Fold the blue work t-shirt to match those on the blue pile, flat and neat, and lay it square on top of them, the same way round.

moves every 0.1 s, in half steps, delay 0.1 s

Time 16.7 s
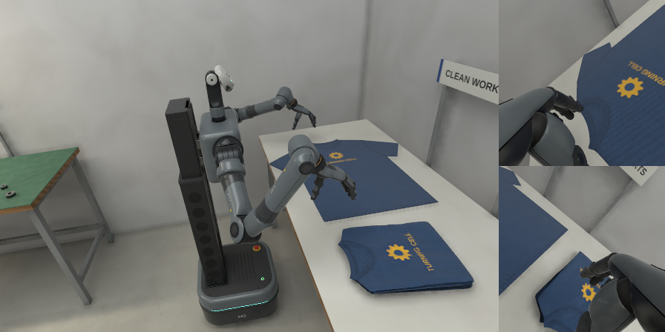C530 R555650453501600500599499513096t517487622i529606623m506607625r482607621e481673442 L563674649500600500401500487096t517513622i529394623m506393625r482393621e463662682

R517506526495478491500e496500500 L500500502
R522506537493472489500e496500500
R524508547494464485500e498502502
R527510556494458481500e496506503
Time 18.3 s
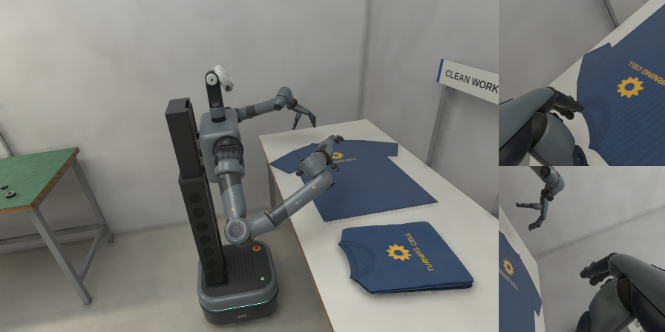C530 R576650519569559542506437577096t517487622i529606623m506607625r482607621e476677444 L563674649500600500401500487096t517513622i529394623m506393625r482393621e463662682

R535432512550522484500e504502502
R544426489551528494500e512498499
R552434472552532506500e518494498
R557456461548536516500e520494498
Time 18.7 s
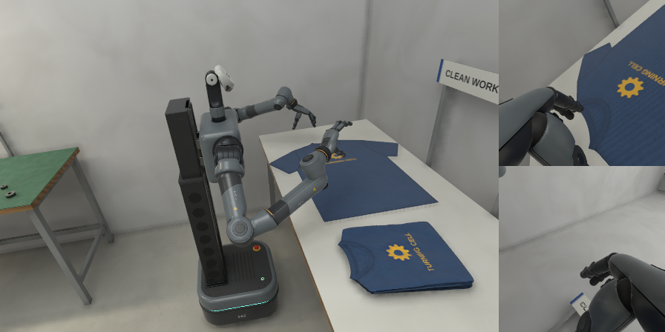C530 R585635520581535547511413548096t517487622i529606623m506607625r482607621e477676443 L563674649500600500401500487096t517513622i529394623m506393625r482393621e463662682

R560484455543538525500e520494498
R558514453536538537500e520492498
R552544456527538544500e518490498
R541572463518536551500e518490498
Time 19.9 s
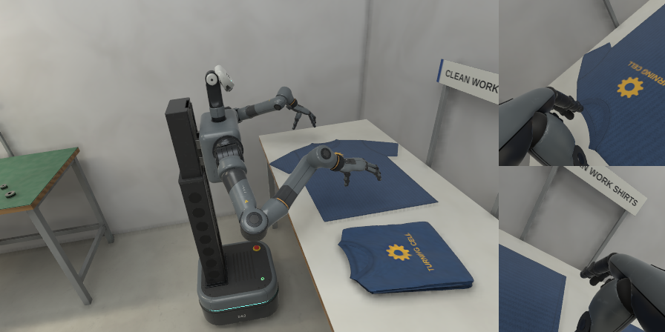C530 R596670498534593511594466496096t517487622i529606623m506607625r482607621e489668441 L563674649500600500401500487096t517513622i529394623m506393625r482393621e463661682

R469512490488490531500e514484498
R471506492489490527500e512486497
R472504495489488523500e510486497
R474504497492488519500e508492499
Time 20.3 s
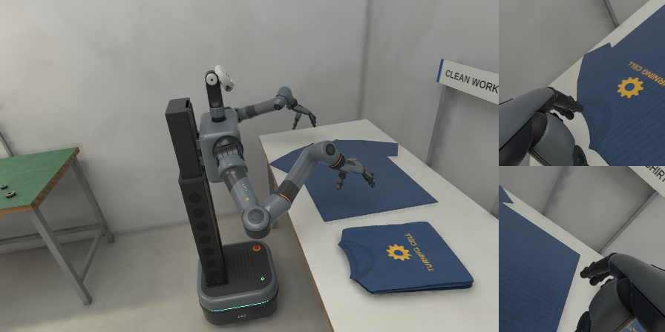C530 R588673496512599504599487505096t517487622i529606623m506607625r482607621e492664441 L563674649500600500401500487096t517513622i529394623m506393625r482393621e463661682

R478502497494492515500
R484500500497494512500
R490500501497494508500
R494500499499496506500
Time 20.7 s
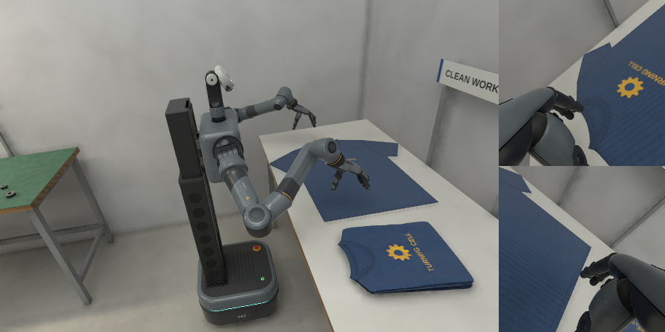C530 R583674496502600500599498512096t517487622i529606623m506607625r482607621e493662440 L563674649500600500401500487096t517513622i529394623m506393625r482393621e463662682

hold
hold
R500508500t500501500i500499500m500499500r500499500 L500508500t500499500i500501500m500501500r500501500
R500516500t500506502i499494501m500493500r501493500 L500516500t500494502i499506501m500507500r501507500
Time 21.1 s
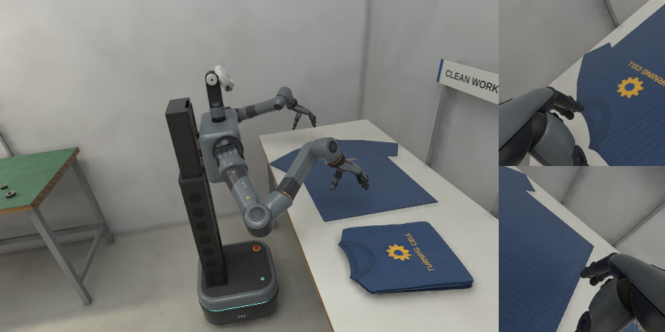C530 R583674496500600500599500513096t517487622i529606623m506607625r482607621e493662440 L563674649500600500401500487096t517513622i529394624m506393625r482393621e463662682

R500522500t500511502i499489501m500488500r501488500 L500524500t500489502i499511501m500512500r501512500
R500526502t500515501i499486501m500488500r501488500 L498526500t500486501i499514501m500512500r501512500
R500530502t500513500i499488500m500488500r501488500 L498528500t500488500i499512500m500512500r501512500
R500532502t500509499i499490500m500488500r501489500 L500532500t500491499i499510500m500512500r501511500
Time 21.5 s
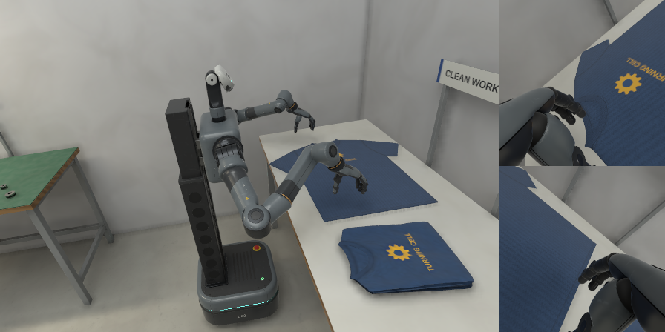C530 R583679496500600500599500513076t517501624i528592625m506594625r483594621e492663440 L563679649500600500401500487076t517499624i528408625m506406625r483406621e461663682

R500534500t500504500i500496500m500495500r500495500 L500534498t500496500i500504500m500505500r500505500
R500534500t500504500i500497500m500495500r500496500 L500534498t500495500i500503500m500504500r500504500
R498536500t500507500i500498500m500499500 L500536498t500493500i500503500m500501500
R498536500t500502500m500498500 L500536500t500498500i500502500m500502500
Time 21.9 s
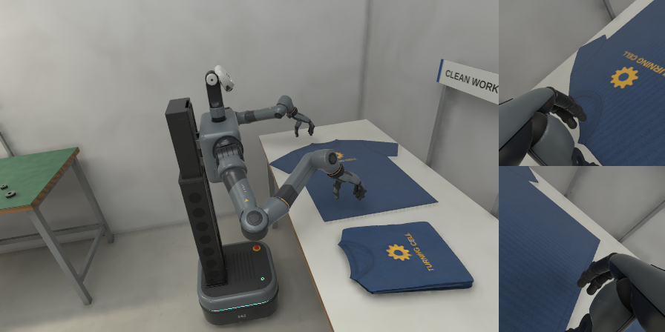C530 R583687496500600500599500513061t517508624i527585625m506585625r484586621e490666441 L563687649500600500401500487061t517492624i527415625m506414625r484414621e459666681

R500536500t500504500i500497500m500498500 L498536500t500496500i500503500m500502500
R500536500t500498500i500499500m500499500 L500536498t500501500i500499500m500501500
R500534500 L500534498i500499500
R500532500i500501500 L500532500i500499500
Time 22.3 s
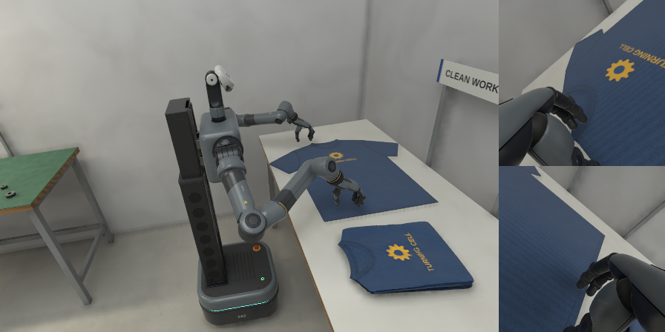C530 R583695496500600500599500513056t517511624i527583625m506584625r484584621e487669441 L563695649500600500401500487056t517489624i527417625m506416625r484415621e457668680

R500530502 L500530500
R498526502 L500528498
R498522500 L498524498
R500518500 L498518500
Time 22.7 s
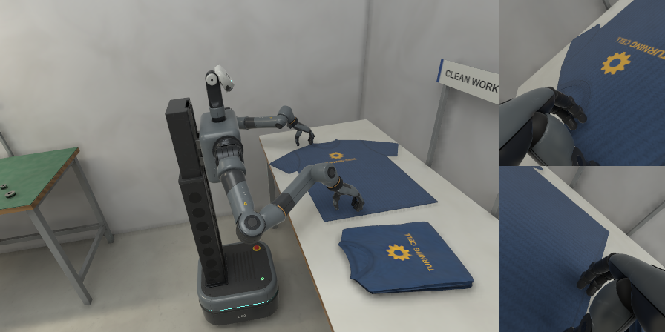C530 R583701496500600500599500513058t517509624i527584625m506584625r484584621e486671442 L563701649500600500401500487057t517490624i527416625m506416625r484415621e456671678

R500512500 L500510500
hold
R500500498
R500498500
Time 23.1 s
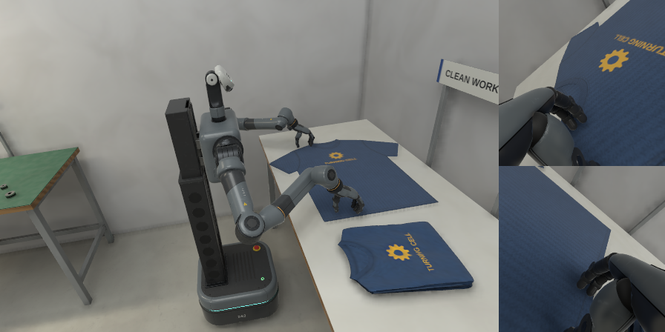C530 R583703496500600500599500513058t517509624i527584625m506584625r484584621e485672442 L563703649500600500401500487057t517490624i527416625m506416625r484415621e455671678

hold
hold
R500504500 L500504500
R500508500 L500508500
R500510500 L500510500
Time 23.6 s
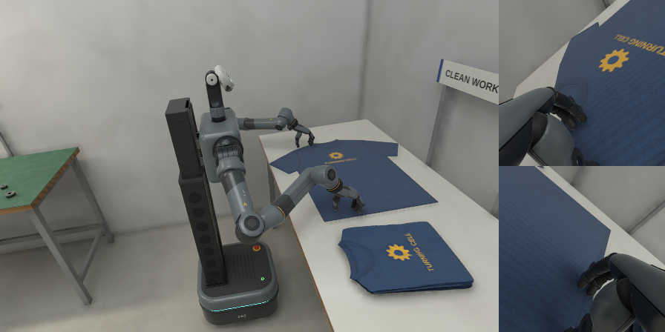C530 R583703496500600500599500513058t517509624i527584625m506584625r484584621e485672442 L563703649500600500401500487057t517490624i527416625m506416625r484415621e455672678

R500512500 L500512500
R500510500 L500512498
R500508500 L500508498
hold
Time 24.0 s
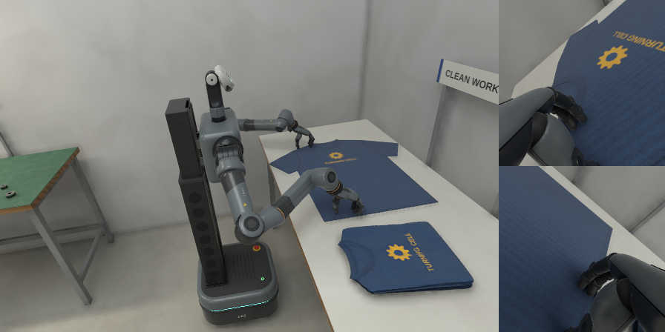C530 R583706496500600500599500513058t517509624i527584625m506584625r484584621e484673443 L563706649500600500401500487057t517490624i527416625m506416625r484415621e455672677

hold
L498500500
hold
L500500500
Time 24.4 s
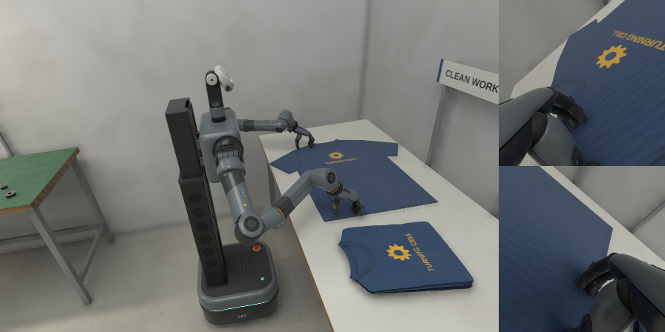C530 R583706496500600500599500513058t517509624i527584625m506584625r484584621e484673443 L563706649500600500401500487057t517490624i527416625m506416625r484415621e455673677

R498502498 L502502498
R498506498 L502504498
R500506500 L500504500
R500508500 L500506500
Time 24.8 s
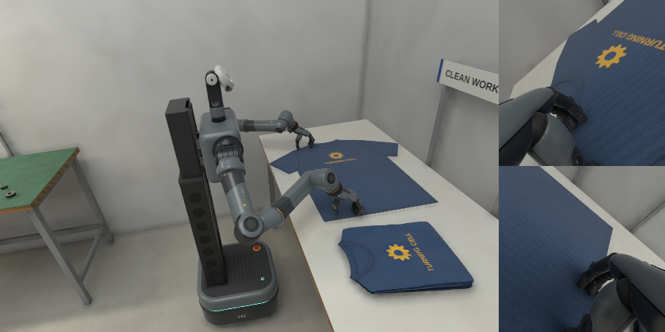C530 R583707496500600500599500513058t517509624i527584625m506584624r484584621e484673443 L563707648500600500401500487057t517490624i527416625m506416625r484415621e455673677

hold
hold
R500506500500500500500t500503500i500497500m500497500r500497500 L500504500500500500500t500497500i500503500m500503500r500503500
Rt500505500i500495500m500495500r500495500 L498506500500500498500t500495500i500505500m500505500r500505500
hold
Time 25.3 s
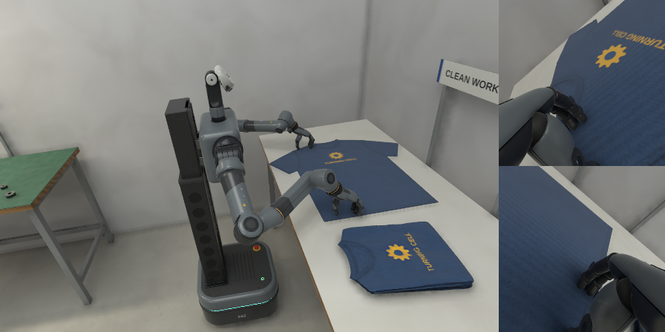C530 R583707496501600500599499513058t517509624i527583625m506583624r484584621e484673443 L563707648501600500401501487057t517490624i527417625m506416624r484416621e454673677

Rt500505500i500495500m500495500r500495500 Lt500495500i500505500m500505500r500505500
Rt500505500i500495500m500495500r500495500 Li500505500m500505500r500505500
Ri500495500m500495500r500495500 Lt500496500i500505500m500505500r500505500
Rt500504500i500495500m500495500r500495500 Lt500496500i500505500m500505500r500505500
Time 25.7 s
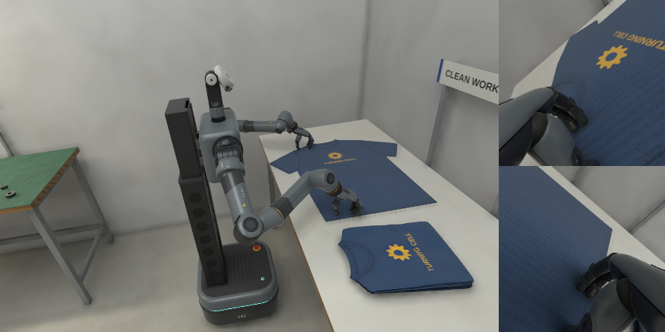C530 R583707496501600500599499513048t517514624i526578625m506578624r485577621e484673443 L563707648501600500401501487048t517487624i526422625m506422625r485422621e454673677

R500506500500500500500t500504500i500495500m500496500r500495500 Lt500495500i499505500m500505500r500505500
Rt500505500i499495500m500495500r500495500 Lt500495500i499506500m500505500r500505500
Ri499495500m500496500r500495500 Lt500495500i499506500m500505500r500505500
Rt500505500i499494500m500496500r500495500 Lt500495500i499506500m500505500r500505500
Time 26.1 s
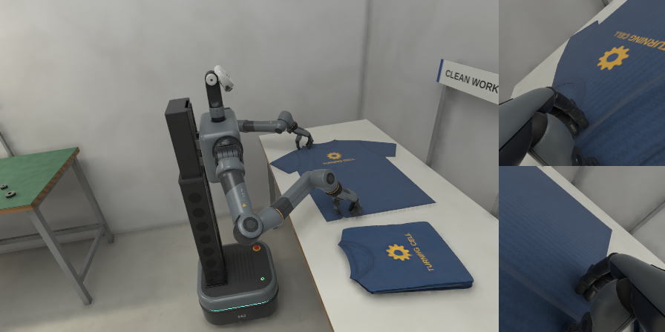C530 R583707496501600500599499513039t517517624i526572625m506572624r485571621e483673443 L563707648501600500401501487039t517484624i526428625m506428625r485429621e454673677

Rt500505500i499494500m500496500r500495500 Lt500495500i499506500m500505500r500505500
Rt500505500i499494500m500496500r500495500 L500506502t500495500i499506500m500505500r500505500
Rt500505500i499493500m500496501r500495500 Lt500494500i499507500m500505500r500505500
Rt500506500i499493500m500496501r500494500 Lt500494500i499507500m500505500r500505500
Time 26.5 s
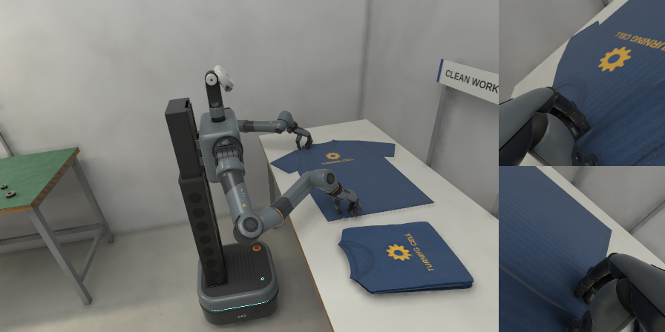C530 R583707496501600500599499513029t517521624i525567625m506567624r486565621e483673443 L563707648501600500401502487029t517479624i525434625m506434625r486435621e454673677

R500508500t500506500i499493499m500495500r500494500 Lt500494500i499507499m500505500r500505500
Rt500506499i499492499m500494499r501494500 Lt500494500i499508499m500505500r500505500
Rt500506500i499493500m500494500r501494500 Lt500494500i499507499m500505500r500506500
Rt500506500i499494500m500495500r501494500 Lt500493500i499506500m500505500r500506500
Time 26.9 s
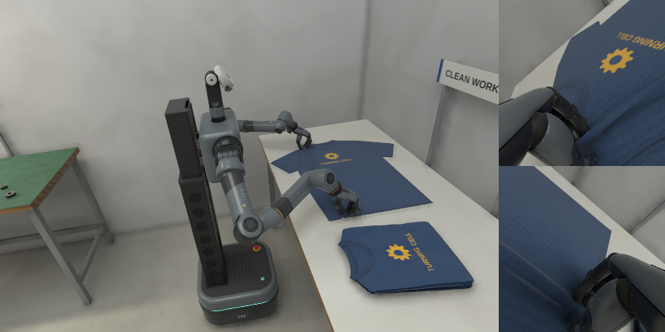C530 R583707496501600500599499513018t517526624i525559625m506561625r486558621e484673443 L563707648502600500401502487016t517474624i524442625m506441625r486441621e454673677

Rt500505500i499493499m500495500r501494500 Lt500493500i499506500m500505500r501506500
Rt500507500i499492499m500495500r501494500 Lt500493499i499506499m500505500r501506500
Rt500507500m500495500r500495499 Lt500492500i499506499m500505500r501506500
R500508498t500508499m500495500 L502508500t500492499m500506499
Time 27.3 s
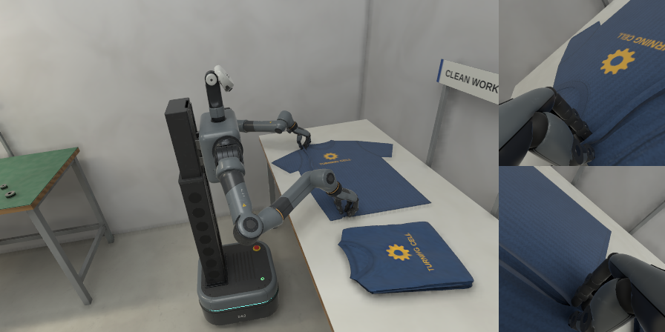C530 R583707496501600500599499513006t517530624i524552625m506555625r487551622e484673443 L563707648502600500401502487005t517468624i524448625m506446625r487448622e454673677

Rt500503499m500494500 Lt501491498i500506498m500503499
Rt501510497i500496499m500498499 L500508502t503476491i499514494m500508496r500501499
Rt502524492i499488496m500495497 L500508502t505463483i498521490m500512494
Rt504536484i498482491m500492494 L502508500t506460480i498524488m500513493
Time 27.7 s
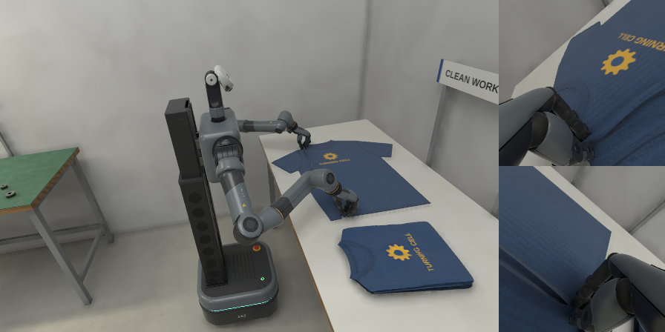C530 R583707496501600500599499513001t517533624i524550625m506550625r487548621e483673443 L563707648502600500401502487002t516467625i524449625m506448625r487452621e454673677

Rt505538481i498479489m500491494 Li498524488
hold
Rt506536482m500490495
R502506498 L500506500
R502498498 L502496502
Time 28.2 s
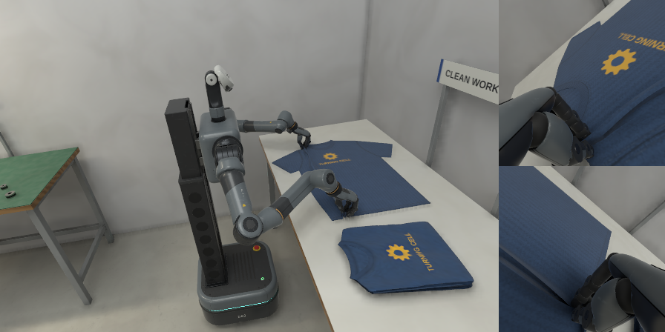C530 R583707496501600500599499513000t515537623i524550625m506551624r487548621e483673443 L563707648502600500401502487000t516466624i524449625m506448625r487452621e454673677

R502488496 L504486502500500502500
R504480499500500502500 L504476502500500502500
R506472501 L504470500
R506468501 L506468501
